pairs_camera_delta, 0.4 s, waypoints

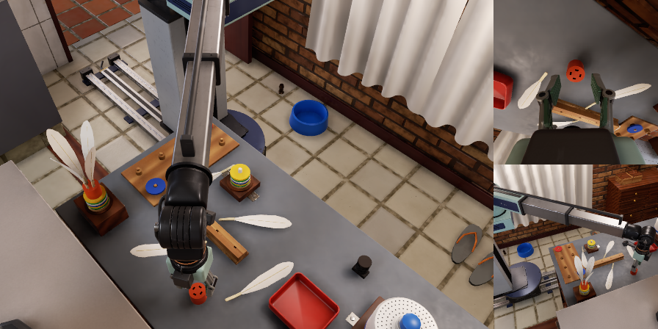R -105 245 891, 0 63 78, -96 -22 17, 51. Base. Camera 915, 1 -63 -78

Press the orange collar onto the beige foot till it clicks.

position x=+1 y=+22 z=+27 | base forward=+0 left=+0 turn_left=+0.0
